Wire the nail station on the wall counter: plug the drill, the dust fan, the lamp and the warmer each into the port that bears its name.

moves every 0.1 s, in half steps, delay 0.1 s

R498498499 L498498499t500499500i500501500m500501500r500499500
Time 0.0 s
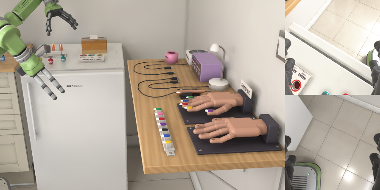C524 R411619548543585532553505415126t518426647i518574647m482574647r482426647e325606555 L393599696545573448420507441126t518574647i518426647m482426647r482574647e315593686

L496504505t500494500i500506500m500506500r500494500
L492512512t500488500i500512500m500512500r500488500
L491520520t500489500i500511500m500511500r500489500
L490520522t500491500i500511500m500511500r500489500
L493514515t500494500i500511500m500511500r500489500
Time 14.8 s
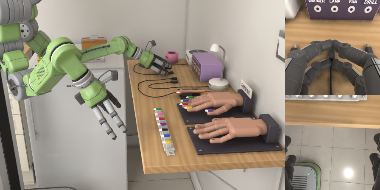C524 R477619481551585513517505402126t518426647i518574647m482574647r482426647e399606520 L527634638587549506507500400000t518503644i518495645m482491646r482506646e397615628

L506466508
L517462517500498504500
L529464525500498506500
L545474534500498506500
L554488538500498506500
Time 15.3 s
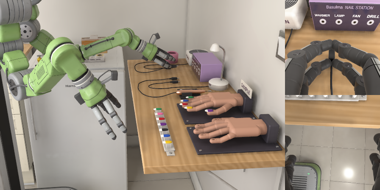C524 R476619481551585513517505402126t518426647i518574647m482574647r482426647e399606520 L534626643585551507508500400000t518503645i518495645m482491646r482506646e406611630

L555498534500498506500
L545504524
L530504511500500502500
L518502505
hold
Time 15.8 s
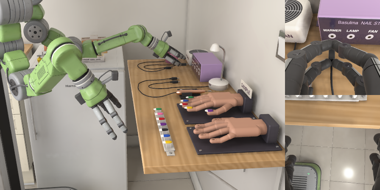C524 R477619481551585513517505402126t518426647i518574647m482574647r482426647e399606520 L545627648584554507509500400000t518503645i518495645m482491646r482506646e417607632

hold
hold
L508498502
L516500503498500500500
L518500503
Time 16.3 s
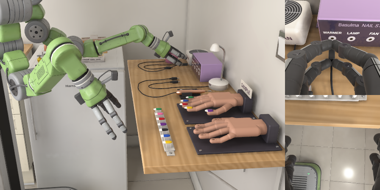C524 R476619481551585513517505402126t518426647i518574647m482574647r482426647e399606520 L547627648584554507509500400000t518503645i518495645m482491646r482506646e419606632

L516500501
L514496501
L512496501
L514498503
L516498503m500554446
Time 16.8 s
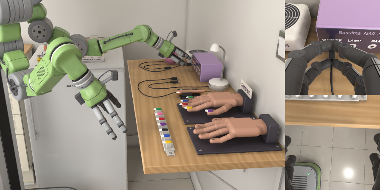C524 R476619481551585513517505402126t518426647i518574647m482574647r482426647e399606520 L550627649583555507509499400000t518503645i518495645m482491646r482506646e422605633

L522498503500500498500
L524500503
L520498503
hold
hold
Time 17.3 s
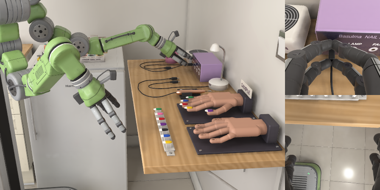C524 R476618481552585513517505402126t518426647i518574647m482574647r482426647e399606520 L552627649583555507509500400000t518503645i518495645m482491646r482507646e425603633

hold
L510500502
L502500502
L498500500
L496500500t500463469i500550449m500553447r500448447
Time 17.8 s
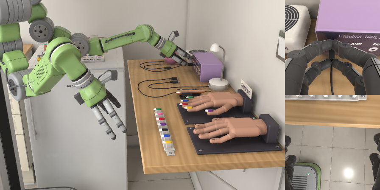C524 R476619481551585513517505402126t518426647i518574647m482574647r482426647e399606520 L552627649583555507509499400000t518503645i518495645m482491646r482507646e425603633

Lt500472479i500541465m500545463r500457464
Lt500494495i500515490m500519489r500483489
Lt500510501i500492500m500496499r500506499
Lt500511502i500489501m500492500r500510500
Lt500509502m500491501r500511501
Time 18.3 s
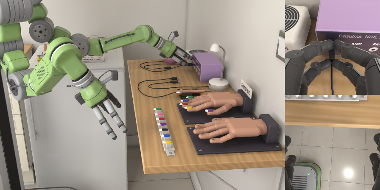C524 R477619481551585513517505402126t518426647i518574647m482574647r482426647e399606520 L552627649584554507509500400000t518509645i518493644m482490646r482509645e424604633

L498498500
Lm500498501r500502501
Lm500501500
hold
L496498502r500499500
L490492502
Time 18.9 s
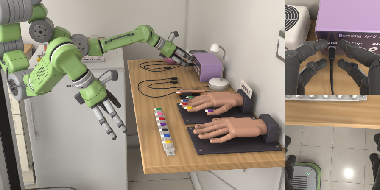C524 R477619481551585513517505402126t518426647i518574647m482574647r482426647e399606520 L552627649584554507509499400015t518516646i518484646m482484647r482517647e424604633

L482484501
L462476506500502498500
L441474513500504496500
L417482522500504494500
L403492528500506494500
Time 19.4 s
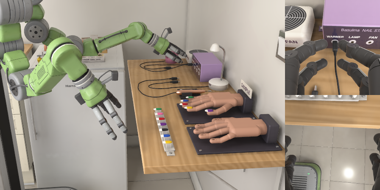C524 R477619481551585513517505402126t518426647i518574647m482574647r482426647e399606520 L540622651585552505507499400016t518516646i518484646m482484647r482516647e413608633

L405506528500506494500
L419516526500506494500
L441526521
L459532514500502498500
L478528507
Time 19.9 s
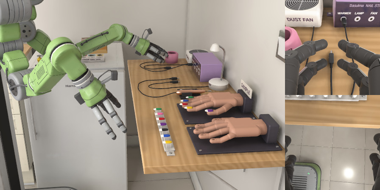C524 R476619481551585513517505402126t518426647i518574647m482574647r482426647e399606520 L523626657587549502503499400016t518516646i518484646m482484647r482516647e397612632

L490520504
L496510500
hold
hold
hold
L504498500
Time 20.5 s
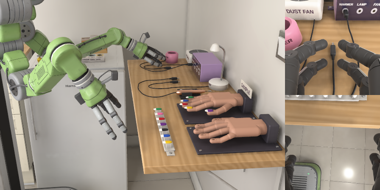C524 R477619481551585513517505402126t518426647i518574647m482574647r482426647e399606520 L521630657587548502503500400016t518516646i518484646m482484647r482516647e394614631

L508500500
L516506499500498500500
L522512497
L518516499500496500500
L508518500
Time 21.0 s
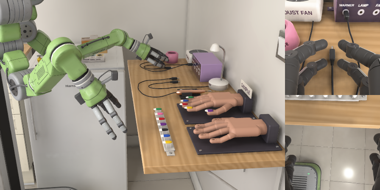C524 R477619481551585513517505402126t518426647i518574647m482574647r482426647e399606520 L525632657587549503504499400016t518516646i518484646m482484647r482516647e398614632

L502514500
L498508500
hold
hold
Lt500498500i500502500m500503500r500497500
Lt500495500i500504500m500505500r500495500
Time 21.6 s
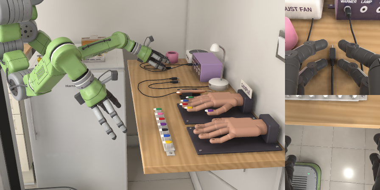C524 R476619481551585513517505402126t518426647i518574647m482574647r482426647e399606520 L526634657587548504505500400015t518516646i518484646m482484647r482516647e398614632

Lr500495500
L498502500500500500500t500495500i500504500m500506500r500495500
Lt500495500i500504500m500506499r500495500
Lt500496500i500504500m500506499r500495500
Lt500495500i500504500m500506499r500494499
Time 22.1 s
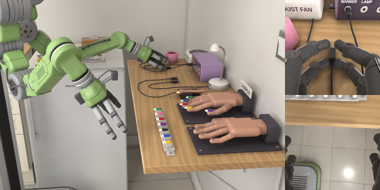C524 R477619481551585513517505402126t518426647i518574647m482574647r482426647e399606520 L526634657588548504505500400002t518508646i518490646m482489647r482509647e398614632

Li500504500m500501499r500499499
Li500504500m500501499r500500499
Lt500495498i500507497m500510496r500490496
Lt500497498i500505498m500507498r500493498
Lt500497498m500507498r500493498
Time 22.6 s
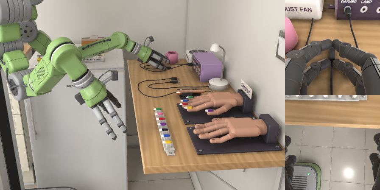C524 R477619481551585513517505402126t518426647i518574647m482574647r482426647e399606520 L526634657588548504505500400000t518505647i518493647m482490647r482508647e398614632

Lt500482489i500526484m500529484r500471484
Lt500467476i500544463m500547462r500454462
L498498500t500461466i500550447m500553446r500448445
L500492500i500550449m500553446
L500480496
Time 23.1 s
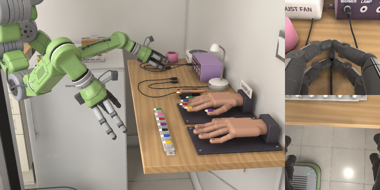C524 R477619481551585513517505402126t518426647i518574647m482574647r482426647e399606520 L525634657587549504505500400000t518503645i518494645m482491646r482507646e398614632

L502468490t500463468
L507462480500498502500
L513462469
L524466453500498502500
L531476439500498504500e530492489
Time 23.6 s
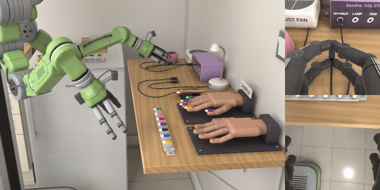C524 R476619481551585513517505402126t518426647i518574647m482574647r482426647e399606520 L529626650587550505506500400000t518502644i518494645m482491646r482507646e401611631

L539482428500496504500e539492486
L543492424500496504500e543488482
L545498428500498504500e547486482
L545504438500498504500e547486482
L540510454e541488486
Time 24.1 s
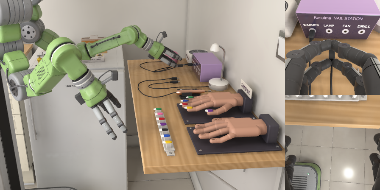C524 R477619481551585513517505402126t518426647i518574647m482574647r482426647e399606520 L541624632584553508509500400000t518502644i518494645m482491646r482507646e412608627

L533512467500500502500e534490489
L523508483
L514504495
hold
L500500502
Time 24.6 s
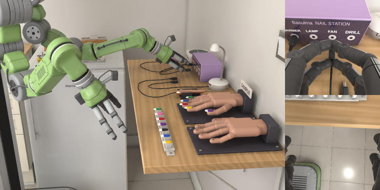C524 R477619481551585513517505402126t518426647i518574647m482574647r482426647e399606520 L547627627584554508509500400000t518502644i518494645m482491646r482507646e418607625

hold
hold
L506498502
L516500503
L520500503
L516500503
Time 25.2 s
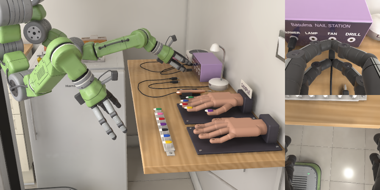C524 R476619481551585513517505402126t518426647i518574647m482574647r482426647e399606520 L548627627584554508509500400000t518502644i518494645m482491646r482507646e420606625

L514498503498500500500
L512498503
L514496503
L518498503
L524498503
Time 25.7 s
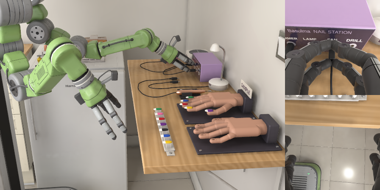C524 R476619481552585513517505402126t518426647i518574647m482574647r482426647e399606520 L552627628583555507509500400000t518502644i518494645m482491646r482507646e424604625

L528498503
L526496505r500448446
Lm500553447
hold
hold
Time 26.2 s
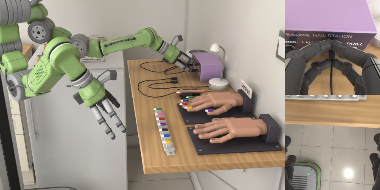C524 R476619481552585513517505402126t518426647i518574647m482574647r482426647e399606520 L554627628583556507509500400000t518502644i518494645m482491646r482507646e427603625

L510500502
L502500502
L498500502
L496500500t500464469i500550450r500448447
Lt500473480i500541466m500544464r500457464
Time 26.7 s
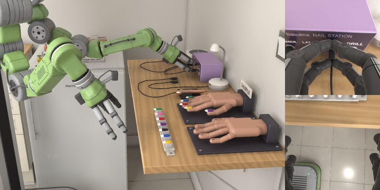C524 R477619481551585513517505402126t518426647i518574647m482574647r482426647e399606520 L554627628583555507509499400000t518502644i518494645m482491646r482507646e425604625

Lt500495495i500516490m500519489r500483489
Lt500511501i500493500m500496499r500506499
Lt500512502i500490501m500492500r500510500
Lm500491501r500511501
Li500494502
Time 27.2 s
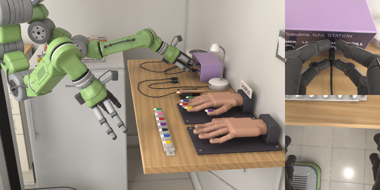C524 R477619481551585513517505402126t518426647i518574647m482574647r482426647e399606520 L554627628584554507509500400012t518515646i518487646m482485646r482514646e425604625

Lm500498501r500502501
hold
Lm500501500
L496498502r500499500
L492492502
L482484499
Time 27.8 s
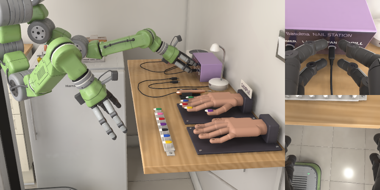C524 R477619481551585513517505402126t518426647i518574647m482574647r482426647e399606520 L553627628584554507509499400015t518516647i518484647m482483647r482517647e425604625

L464476492500500498500
L445474486500500496500
L425482479500500494500
L411490474502500494500
L413504472500500494500
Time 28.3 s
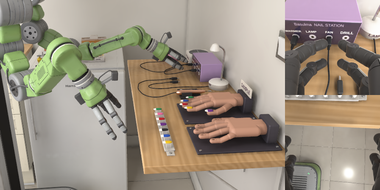C524 R477619481551585513517505402126t518426647i518574647m482574647r482426647e399606520 L540622624585552507509500400015t518516647i518484647m482483647r482516647e414607625

L425516477500500494500
L445528482
L464534488500500498500
L480530495
L490518498
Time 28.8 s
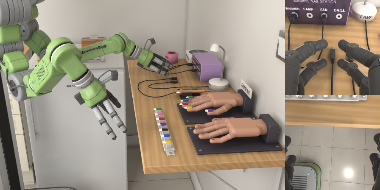C524 R477619481551585513517505402126t518426647i518574647m482574647r482426647e399606520 L525629619587549508509500400015t518516647i518484647m482483647r482516647e396613625

L496508500
hold
hold
L498498500
L500498500
L504500500
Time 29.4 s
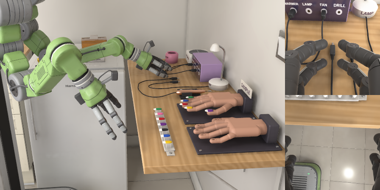C524 R477619481551585513517505402126t518426647i518574647m482574647r482426647e399606520 L525630619587549508509500400015t518516647i518484647m482483647r482516647e395614625

L508502502
L516506503500502498500
L522510503
L518516503
L510518502
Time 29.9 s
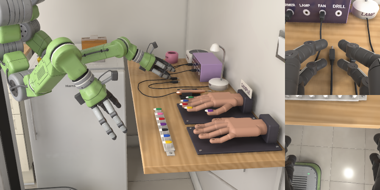C524 R477619481551585513517505402126t518426647i518574647m482574647r482426647e399606520 L529632619587548507508500400015t518516647i518484647m482483647r482516647e399614624

L502514502
L498508500
hold
hold
L498502502
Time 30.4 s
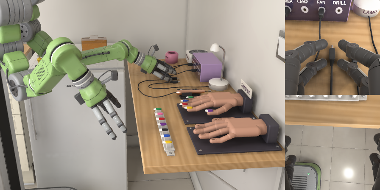C524 R476619481551585513517505402126t518426647i518574647m482574647r482426647e399606520 L530634619588548507508500400015t518516647i518484647m482483647r482516647e399614624

Lt500495500i500505500m500506500r500495500
hold
Lt500495500i500505500m500506500r500494500
Lt500495500i500505500m500507499r500494500
Lt500495500i500505500m500507499r500494500
Lt500495500i500506500m500507499r500494500
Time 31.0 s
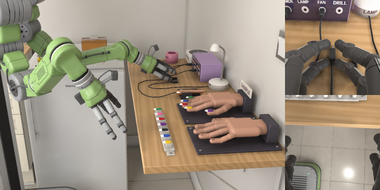C524 R477619481551585513517505402126t518426647i518574647m482574647r482426647e399606520 L530634619588548507508500400002t518509647i518491647m482489647r482510647e399614624

Lt500495500i500506500m500501499r500499499
Lt500495500i500506500m500501499
Li500505499m500503499r500497499
Lt500487493i500519489m500520491r500480491
Lt500473482i500539471m500540475r500460474
